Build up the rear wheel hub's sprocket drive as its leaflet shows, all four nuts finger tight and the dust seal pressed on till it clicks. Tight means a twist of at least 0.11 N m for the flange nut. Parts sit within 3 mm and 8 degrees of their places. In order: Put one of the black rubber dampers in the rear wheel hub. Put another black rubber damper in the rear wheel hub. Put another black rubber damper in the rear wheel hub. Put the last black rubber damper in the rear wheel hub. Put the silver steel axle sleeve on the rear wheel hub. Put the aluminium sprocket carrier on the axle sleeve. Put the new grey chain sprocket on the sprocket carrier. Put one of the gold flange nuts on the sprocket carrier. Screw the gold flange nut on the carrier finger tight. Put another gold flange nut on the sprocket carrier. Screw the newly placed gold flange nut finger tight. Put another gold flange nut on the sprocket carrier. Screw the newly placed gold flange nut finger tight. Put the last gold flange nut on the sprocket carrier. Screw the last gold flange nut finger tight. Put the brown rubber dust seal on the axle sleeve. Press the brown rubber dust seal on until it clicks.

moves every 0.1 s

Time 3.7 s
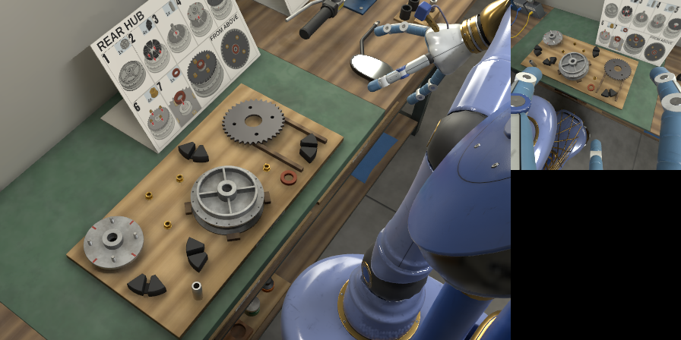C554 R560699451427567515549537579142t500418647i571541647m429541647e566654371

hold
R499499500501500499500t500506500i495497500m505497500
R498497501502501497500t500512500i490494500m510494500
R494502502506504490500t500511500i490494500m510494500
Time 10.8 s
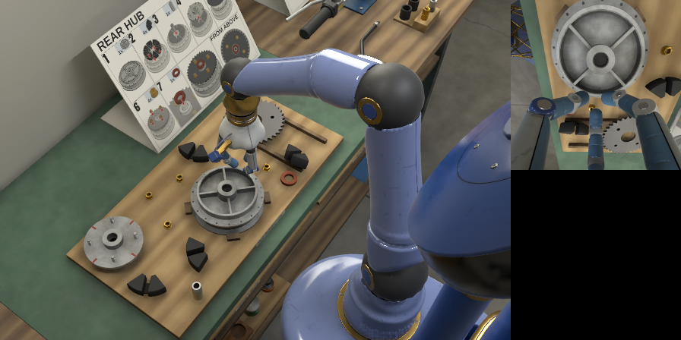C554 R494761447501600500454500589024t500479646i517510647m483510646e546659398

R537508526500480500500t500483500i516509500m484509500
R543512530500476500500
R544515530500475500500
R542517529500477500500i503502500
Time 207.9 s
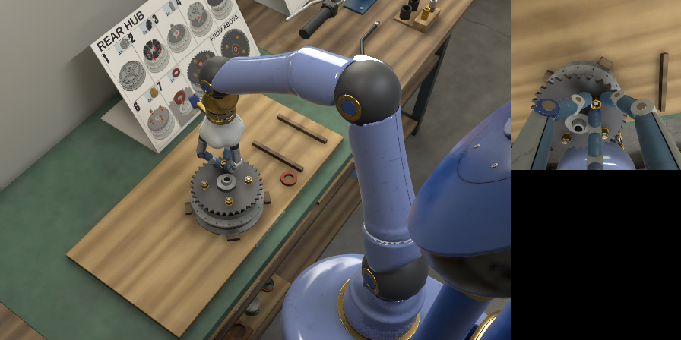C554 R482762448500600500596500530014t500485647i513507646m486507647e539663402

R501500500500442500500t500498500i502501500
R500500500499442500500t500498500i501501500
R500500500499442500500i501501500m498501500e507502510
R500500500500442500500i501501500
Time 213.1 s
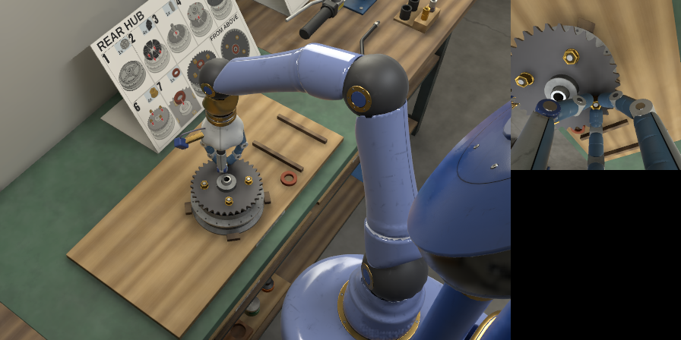C554 R482763448501600500515500599009t500487646i511505645m489507645e542664407

R501499500500558500500
R500499500500558500500e495498494
R500499500500558500500
R500499500500558500500t500508496i490497495m508493495
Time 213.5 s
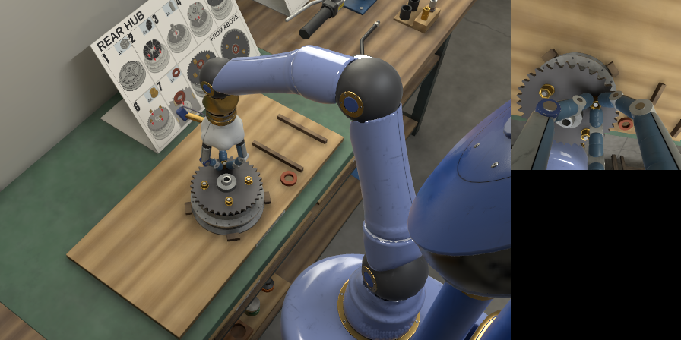C554 R482763448500600499586500550009t500487646i511505645m489507645e540663404

R500499500501558499500
R500499500501558499500
R501499499500554500500
R501499499500534500500
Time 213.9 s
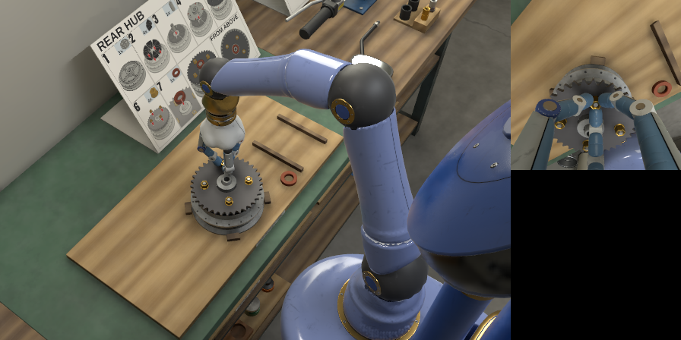C554 R483763448500600499596499471009t500487646i511506645m489506645e537662401

hold
hold
R500499500500500500500
hold
Rt500506497i493496496m507496496
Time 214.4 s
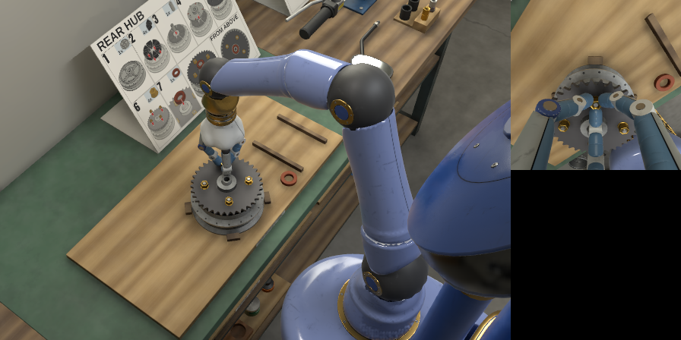C554 R483763448501600499594499467009t500487646i511506645m489506645e536662400

R500498500500498500500t500502499i498499499m502498499e503500502
R500498500500493500500t500499500i501500500m499500500e504500503
R500497500500473500500t500499500i501501500m499500500
R500497500500452500500t500498500i502501500m499501500
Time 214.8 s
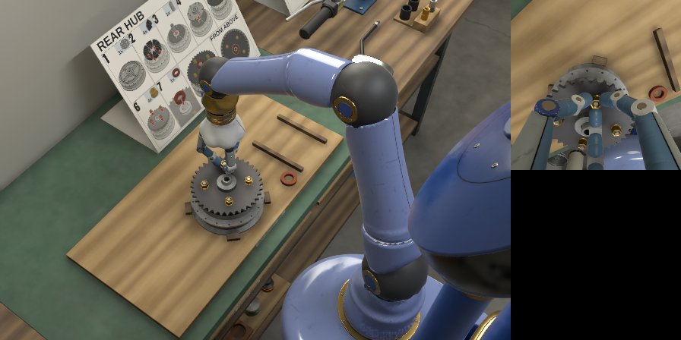C554 R482763448501600500600499497013t500486646i513507646m487507646e538662401

R501499500500444500500t500498500m499501500
R501500500500442500500
R500500500500442500500
R500500500499442500500e508502509
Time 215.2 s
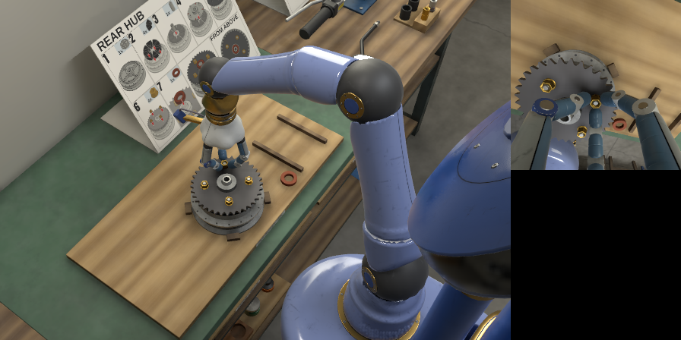C554 R483763448501600500566499575016t500484646i514508646m486508646e540663403

R500500500499442500500t500499500
R500500500499442500500t500498500i501501500m499501500
R500500500500442500500
R500500501500442500500e508502509
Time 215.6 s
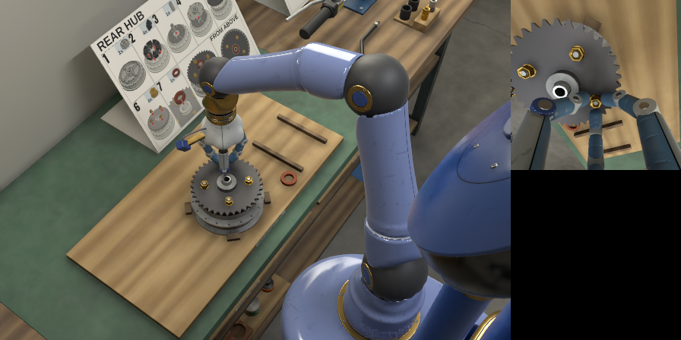C554 R483763448501600500483500598018t500482646i514508646m485508646e543664407

R500500500499442500500i501501501m499501501
R500500500499442500500i501501501
R500499500500442500500e510504511
R501499500500443500500
